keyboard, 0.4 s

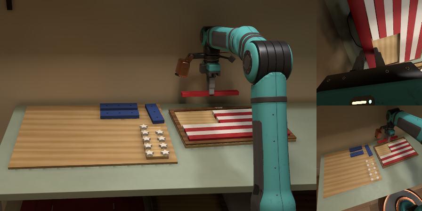R 249 715 1681, 5 99 -13, 18 -13 -98, 27. Camera 823, 2 43 90, 100 -5 0

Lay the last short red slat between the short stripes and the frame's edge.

> d85 f19 w11 k1 q1 x7
